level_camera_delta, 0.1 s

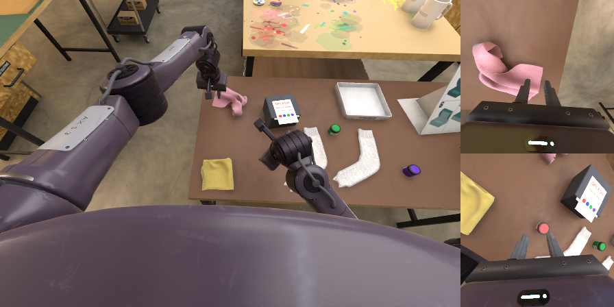R 137 547 280, 2 91 42, 68 -32 66, 38. L -67 602 581, 2 97 24, -99 -2 14, 28. Base. Camera 658, 0 89 45, 100 0 0

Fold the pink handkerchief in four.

R500500500 L500515498497500501500 B500500500
